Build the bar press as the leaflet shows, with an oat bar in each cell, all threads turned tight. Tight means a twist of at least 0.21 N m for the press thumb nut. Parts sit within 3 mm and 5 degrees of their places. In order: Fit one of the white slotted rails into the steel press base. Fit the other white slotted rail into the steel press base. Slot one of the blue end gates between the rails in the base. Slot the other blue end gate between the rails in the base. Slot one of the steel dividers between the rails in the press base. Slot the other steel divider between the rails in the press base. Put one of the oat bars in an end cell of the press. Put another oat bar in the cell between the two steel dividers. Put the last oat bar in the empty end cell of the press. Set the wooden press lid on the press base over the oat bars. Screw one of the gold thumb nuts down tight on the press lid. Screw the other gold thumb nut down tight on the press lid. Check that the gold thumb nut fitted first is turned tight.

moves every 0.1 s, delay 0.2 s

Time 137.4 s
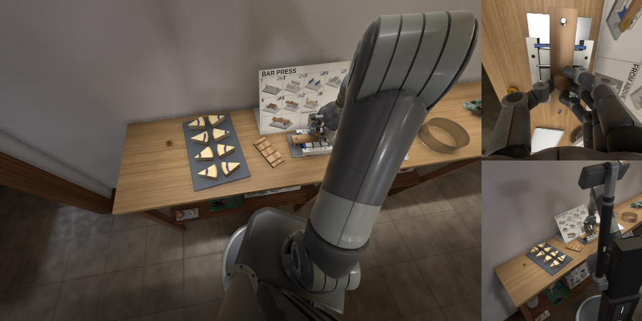C562 R593666373498600509490491599020t500477676i530509678m500520678r470505677e552536302

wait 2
R500501499
R500498500
R499499500
R499500500
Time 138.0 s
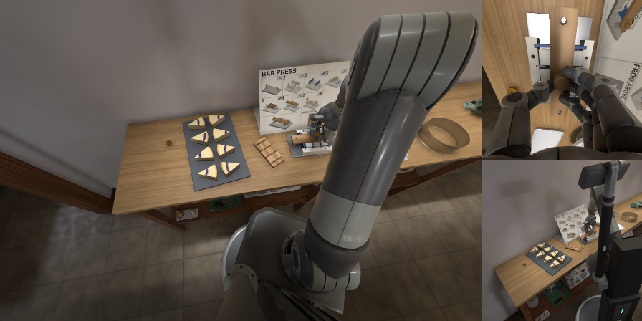C562 R593666373498600509490491599020t500476676i530509678m500520678r470505677e552536302

R500502499t500509497i500497499
R501503498
R501502499
R501500501
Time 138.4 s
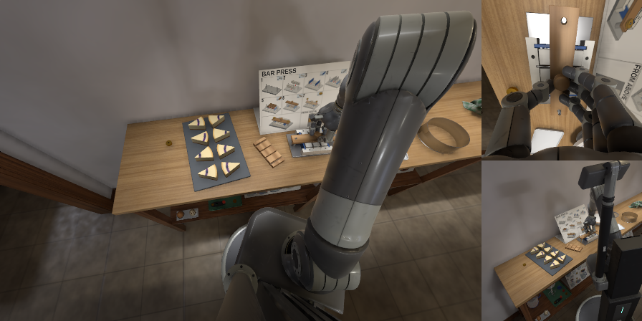C562 R593667373498600509490491599020t500476676i530509678m500520678r470505677e552536303

R499499501
hold
R499499499
R501500498
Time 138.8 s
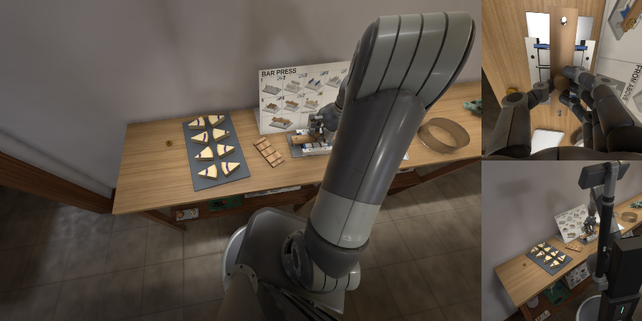C562 R593667373498600508490491599020t500476676i530510678m500520678r470505677e552536303

R501500499
R500501501
hold
hold
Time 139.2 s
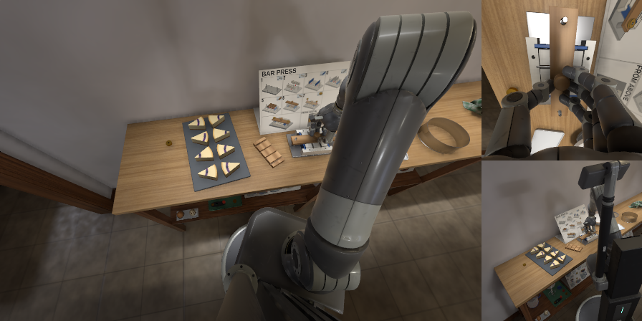C562 R593668373498600509490491599020t500476676i530510678m500520678r470505677e552536303

hold
Rt500506497i500498499m500494498
Rt500502499i500499500m500498499
Rt500499500i500501500m500501500r500501500
R500498499t500498500i500502500m500502500r500503500
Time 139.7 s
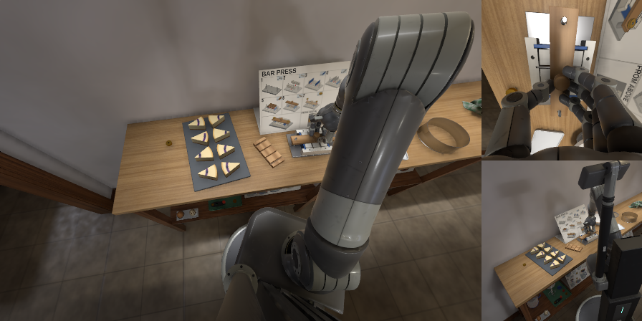C562 R593668373498600509490491599021t500476676i530510678m500520678r470505677e552536303

R500488499t500497500i500504500m500503500r500504500
R501478500500498500500t500496500i500504500m500504500r500505500
R508473500500491500500t500489500i500517500m500511500r500516501
R515475500499483499500t500491500i500516500m500509500r500517501
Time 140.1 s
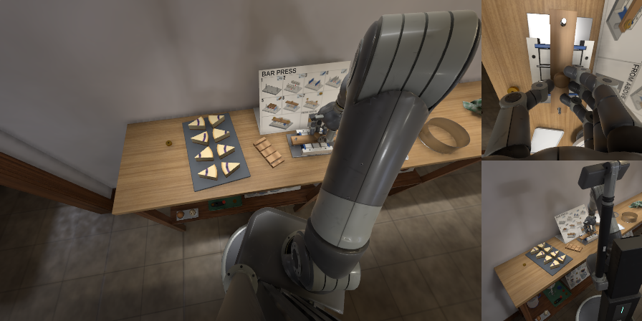C562 R593664373498600509490491599026t500474676i530513678m500523678r470508676e552536302

R520485500499477498500t500495500i500515500m500506500r500518502
R521496500499473498500r500512501
R521503498498472499500
R520505494498473499500
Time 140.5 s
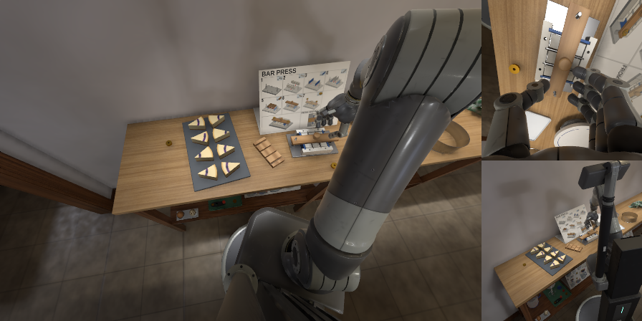C562 R600656373498600508462492592043t500465676i530529678m500532678r470526678e555533298

R518505488499473498500
R514504482500472499500e509498494
R511504475500472499500
R508505470499473499500
